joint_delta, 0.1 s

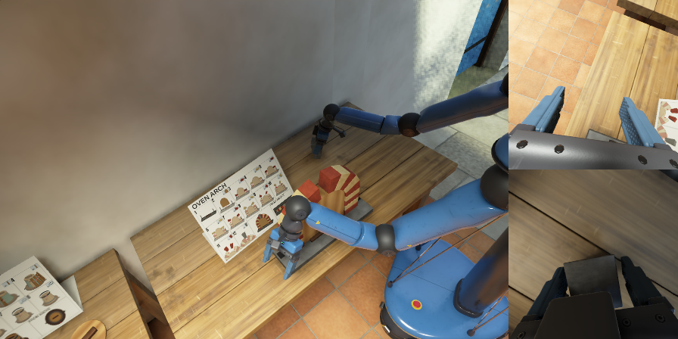R joints -4 43 52 4 -78 -14, 740 -148 70, 29 10 -95, 31 -95 0, 78. L joints 25 34 96 -28 -106 -140, 562 547 237, 12 55 -83, 98 -21 0, 78. Torso joints 663. Base. Camera 265 864 1194, 45 -50 -74, -84 -52 -16

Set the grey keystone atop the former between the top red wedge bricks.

R500504479500518499464 B500500500
